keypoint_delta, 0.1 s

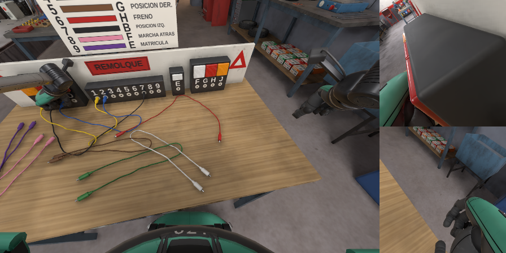R 345 311 303, -16 97 20, 77 0 64, 13, tips 17 27 106, 17 67 107, 6 44 74, -9 40 66, -21 39 59. L -564 419 442, -15 97 18, 99 14 5, 0, tips 17 -35 106, 19 -56 108, 7 -45 63, -11 -44 55, -22 -42 51. Base. Head 0 46. Camera 452, 0 79 62, 100 0 0

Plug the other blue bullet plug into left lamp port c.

R499501503504500502497500496i500500500m500500500r500500500l500500500 L498499508497500500506501500t503479487i505519486m500500500r500500500l500500500 B500500500
